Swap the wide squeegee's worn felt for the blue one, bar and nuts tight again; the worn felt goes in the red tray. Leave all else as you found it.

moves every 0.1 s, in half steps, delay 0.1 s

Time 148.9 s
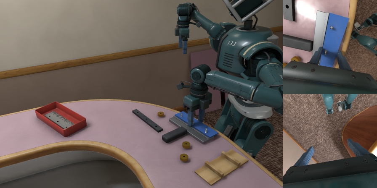C527 R553605594500600500506500400110e571561665 L547642462497600499583503556048e609594418

hold
hold
hold
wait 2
L500474500
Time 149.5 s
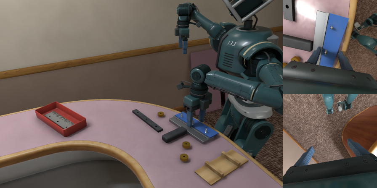C527 R553605594500600500506500400110e571561665 L547642462497600499583503556056e609594418

L496448501
L475440507
L448448515501500498497
L423468522
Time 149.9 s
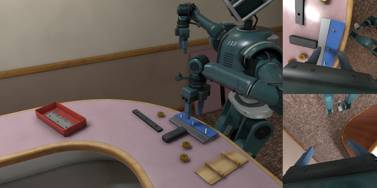C527 R553605594500600500506500400110e571561665 L542630464497600500583502556055e601593420

L406490527499502498500
L401500531499502498497
L399500532
L398500530502500499497e415494552
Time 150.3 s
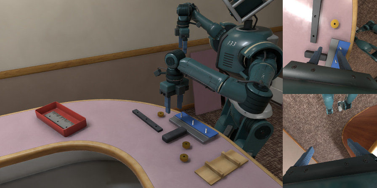C527 R553605594500600500506500400110e571561665 L517629471500600500583500556047e580594429

L400502529e421490556
L406508527500500500497
L416518525
L448534515
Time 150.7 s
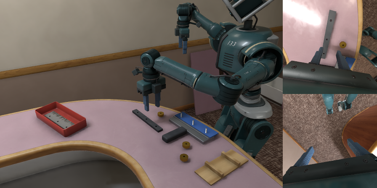C527 R552605594500600500506500400110e571561665 L500631477501600501583499556044e564593442

L482544503
L497530497501500502500
hold
hold
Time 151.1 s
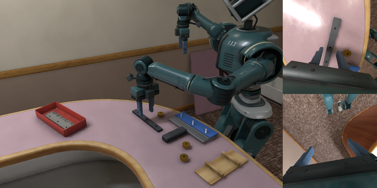C527 R553605594500600500506500400110e571561665 L497637477500600501583499556044e563595443

hold
hold
L500516500
L501532502
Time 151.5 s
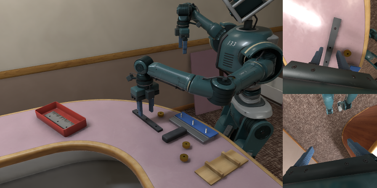C527 R553605594500600500506500400110e571561665 L497638477500600501583500556044e563596443

L502538501
L500534500
L500522500
L500512500
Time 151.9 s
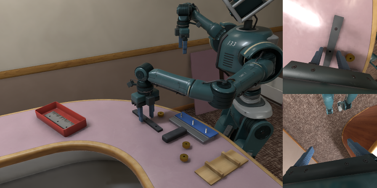C527 R553605594500600500506500400110e571561665 L498645477500600501583499556044e564599443

L500506500
hold
hold
L500500500500500500475
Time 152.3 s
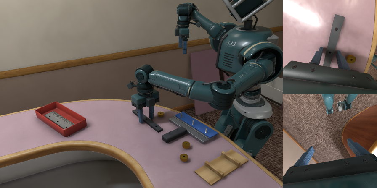C527 R553605594500600500506500400110e571561665 L498646477500600501583500556042e564599443

hold
hold
hold
hold
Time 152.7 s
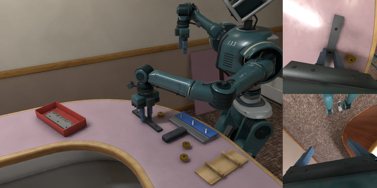C527 R553605594500600500506500400110e571561665 L498646477500600501583499556024e564599443

hold
L500500500500500500494
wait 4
L500486500
L500470500
L502448501
L508432500
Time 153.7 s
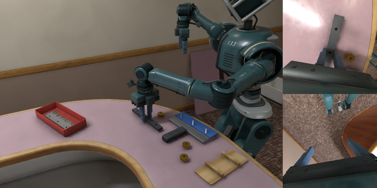C527 R552605594500600500506500400110e571561665 L498640477500600501583499556024e563597443

L533434490
L561452482
L583476476
L593492475
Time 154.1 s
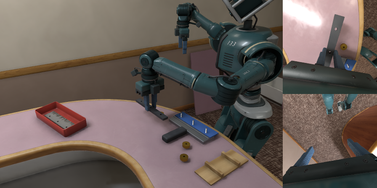C527 R552605594500600500506500400110e571561665 L509629474500600500583500556024e571593435

L597500474
L597502474
L597502474
L598500473
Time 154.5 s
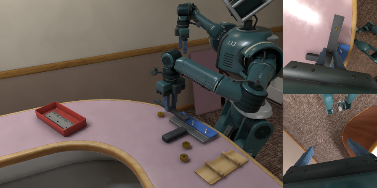C527 R552605594500600500506500400110e571561665 L528629469500600501583500556024e588594424

L597500474
L591504476499500498500
L566510483
L539518491
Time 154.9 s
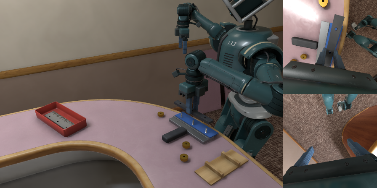C527 R553605594500600500506500400110e571561665 L548629463500600500583500556024e607593419

L515514496
hold
hold
hold
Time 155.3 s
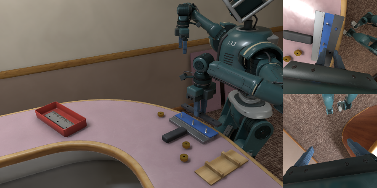C527 R552605594500600500506500400110e571561665 L551631463501600500583499556024e609593418

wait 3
L498500501
L493502498
L491502496
L489502497
L489502499501500502500
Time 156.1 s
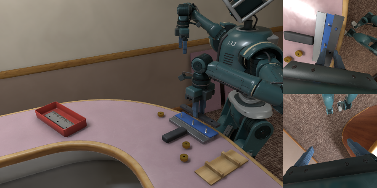C527 R552605594500600500506500400110e571561665 L549632462500600501583499556024e608593418

L489502499
L491502496
L491504496
L489504497
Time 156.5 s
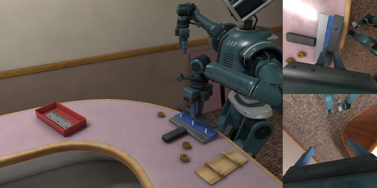C527 R552605594500600500506500400110e571561665 L547633461500600501583500556024e607594419

L489502497
L491504496502498499500
L493506498
L496508499
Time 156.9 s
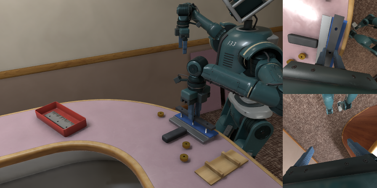C527 R552605594500600500506500400110e571561665 L545634461500600502583499556024e606594419

L498508501
L500510500
L500510500
L500510500
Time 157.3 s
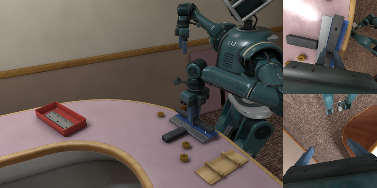C527 R552605594500600500506500400110e571561665 L545636461500600502583499556024e606594419

L500510500
L500510500
L500510500
L500512500
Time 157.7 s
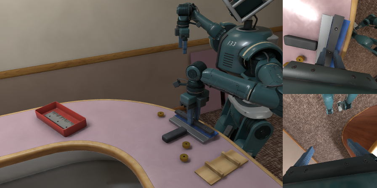C527 R552605594500600500506500400110e571561665 L545639461500600502583499556024e606595419

L500512500
L500510500
hold
hold
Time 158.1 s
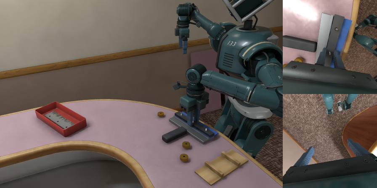C527 R553605594500600500506500400110e571561665 L545641461500600501583499556024e607595419

L500500500500500500516
hold
hold
hold
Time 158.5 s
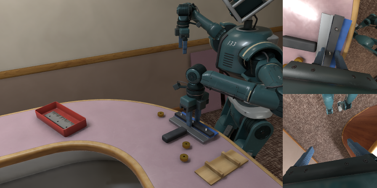C527 R553605594500600500506500400110e571561665 L545641461500600501583499556040e607595419

hold
hold
L500476500
L499452496500496500500
L492446481500468500500
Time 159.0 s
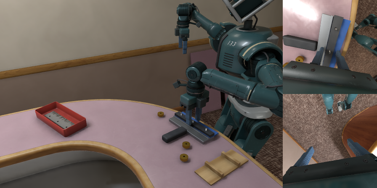C527 R552605594500600500506500400110e571561665 L545636460500600501582499557040e606594419

L486452465500438500500e499486498
L481472449500416500500
L479492442500402500500
L478502440499396498500
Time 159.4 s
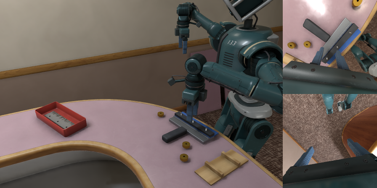C527 R553605594500600500506500400110e571561665 L541629450499600501535499594040e607593419

L476500438499396498500
L476500438500396500500
L476502440498400501500
L481518449499412498500
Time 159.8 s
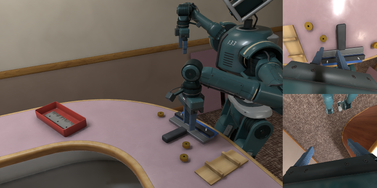C527 R553605594500600500506500400110e571561665 L535629437500600500458500591040e606593419

L484536459499428498500
L491544478498460501500
L496542493498488501500
L500526500
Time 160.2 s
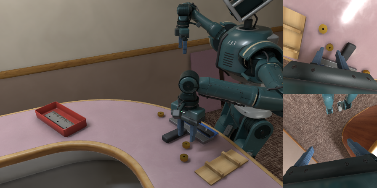C527 R553605594500600500506500400110e571561665 L533639431501600500430501571040e606595419

L501510502
hold
hold
hold
L500506500501484502500
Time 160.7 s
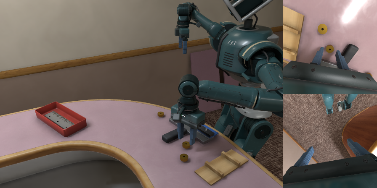C527 R553605594500600500506500400110e571561665 L533639431501600499430501572040e606595419

L499514498502470501500
L499520498502466501500
L500522500500468500500
L500520500500480500500
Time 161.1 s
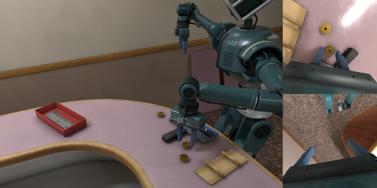C527 R553605594500600500506500400110e571561665 L533643431500600500417499555040e607595419

L500516500
L502510499
L500506500500500500484
hold
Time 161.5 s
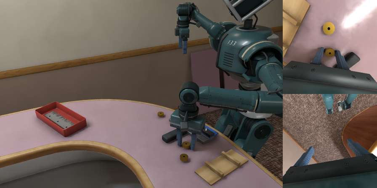C527 R553605594500600500506500400110e571561665 L533646431500600501414499550037e607596419

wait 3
L500500500500500500495
hold
hold
L500478500
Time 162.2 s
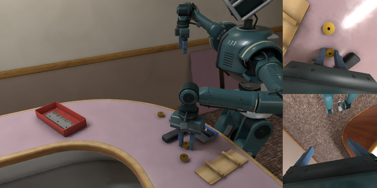C527 R553605594500600500506500400110e571561665 L533646431500600501414499550028e607596419

L501454502
L502436508500494500500
Re502500499 L506430519500484500500e494484500
L513446544500460500500
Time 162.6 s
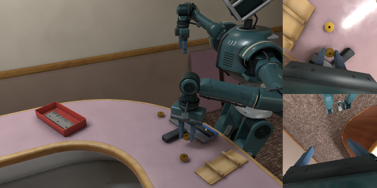C527 R552605594500600500506500400110e571561665 L534632434499600500409499541028e606593419

L521468571500434500500
L525488586501422498500
L524496591501418498500
L524500591502418499500
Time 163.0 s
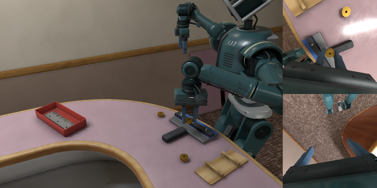C527 R552605594500600500506500400110e571561665 L539629453500600499401500484028e604593419

L525504584502422499500
L517514560502444499500
L509522531502470499500
L503516512
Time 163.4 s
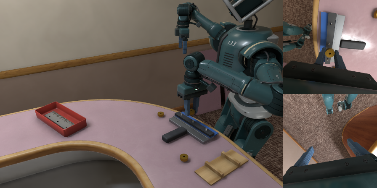C527 R552605594500600500506500400110e571561665 L543631464500600500413500451028e601594420

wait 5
L500500500
hold
hold
L504504493499498498500
L508506485
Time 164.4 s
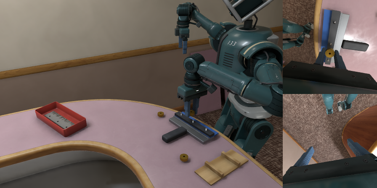C527 R552605594500600500506500400110e571561665 L543632464500600500413500450028e602594420

L510508483
L508510485
L505510490
L501508496
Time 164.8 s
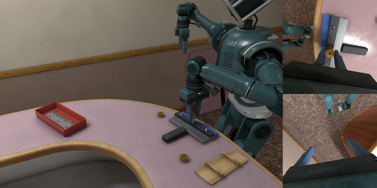C527 R553605594500600500506500400110e571561665 L545635460501600500413501450028e606594419

L500506500
L501508502
L500508500
L500506500
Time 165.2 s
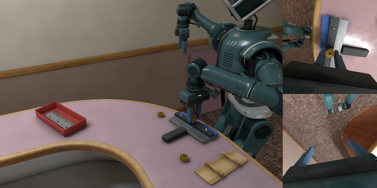C527 R552605594500600500506500400110e571561665 L545636460501600500413500450028e606594419

L500506500
L500506500
hold
hold
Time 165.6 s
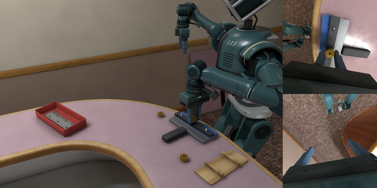C527 R553605594500600500506500400110e571561665 L545637460501600500413501450028e606594419

hold
L500498500500548500500
L500498500500596500500
L500498500500612500500
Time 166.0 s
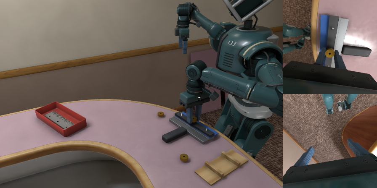C527 R552605594500600500506500400110e571561665 L545637460501600500401501483028e606594419

L500498500500614500500
Re500502500 L500498500500614500500e502494499
L500498500500614500500
L500498500499614502500
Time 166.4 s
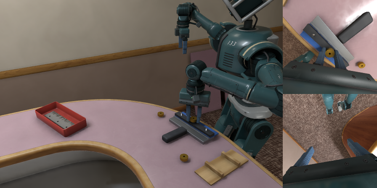C527 R552605594500600500506500400110e571561665 L545637460501600500417501556028e606594419

L500498500499614502500
L500498500500614500500
L500498500500614500500
L500498500500614500500
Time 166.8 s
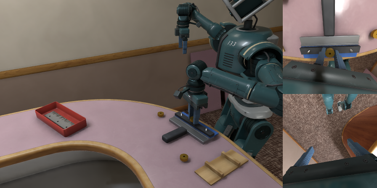C527 R552605594500600500506500400110e571561665 L545638460500600500500500600028e606594419

L500498500498614501500
L500500500498614501500
L500500500500614500500
L500500500500614500500e503496497
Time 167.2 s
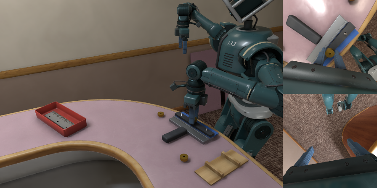C527 R553605594500600500506500400110e571561665 L545638461500600500576500565028e606595419

L500500500500614500500
L500500500500614500500
L500500500501614502500
L500500500501614502500
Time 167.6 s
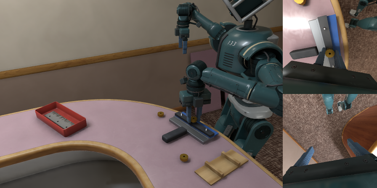C527 R553605594500600500506500400110e571561665 L545638461500600501600500494028e606594419

L500500500498614501500
L499500498499614502500
L500500500501614502500e500496500
L500500500498612501500
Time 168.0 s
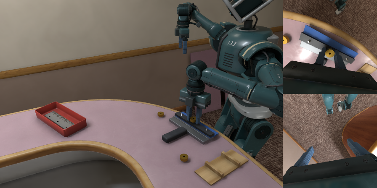C527 R553605594500600500506500400110e571561665 L545638461500600501551501414028e606594419

L500500500498610501500
L500500500500592500500
L500500500500568500500
L500500500500544500500
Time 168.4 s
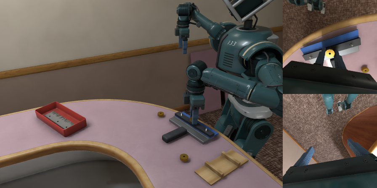C527 R553605594500600500506500400110e571561665 L545638460500600501485501401028e606595419

L500500500500526500512
L500500500500512500500
hold
hold
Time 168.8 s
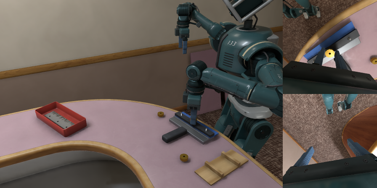C527 R553605594500600500506500400110e571561665 L545638460500600501473501404040e606595419

L500500500500494500500
L500500500500468500500
L500500500500436500500
L500500500500412500500
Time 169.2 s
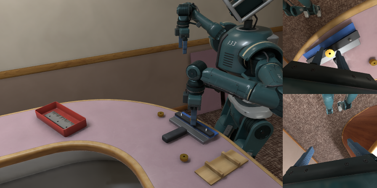C527 R553605594500600500506500400110e571561665 L545638460500600501498501400040e606595419

L500500500499396498500e499494498
L500500500500390500500
L498500501500390500500
L500500500502390499500
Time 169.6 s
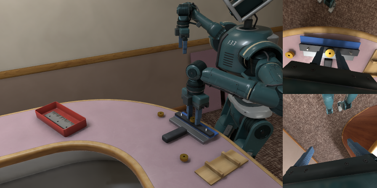C527 R553605594500600500506500400110e571561665 L545638460500600500571500430040e606594419

L500500500502390499500
L500500500500388500500
L500500500500388500500
L500500500500390500500
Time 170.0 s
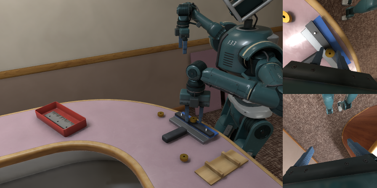C527 R553605594500600500506500400110e571561665 L545638460500600500600500496040e606594419

L500500500500390500500
L500500500500390500500
L500500500502390499500
L500500500502390499500e501494498
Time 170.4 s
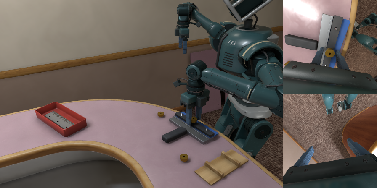C527 R553605594500600500506500400110e571561665 L545638460500600500562500579040e606595419

L500500500500388500500
L500498500500388500500
L500500500500390500500
L500500500500390500500
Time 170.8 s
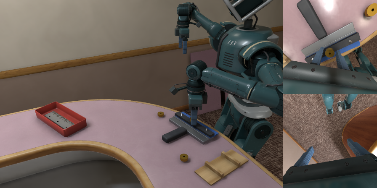C527 R553605594500600500506500400110e571561665 L545637460500600500492500600040e606594419

L500500500500390500500
L500500500500390500500
L500500500502390499500
L500500500502388499500
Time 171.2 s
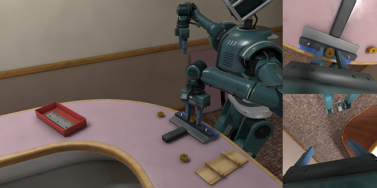C527 R553605594500600500506500400110e571561665 L545638460500600500415500552040e606595419

L500500500500392500500e499494498
L500500500500404500500
L500500500500420500484
L500500500502454499500
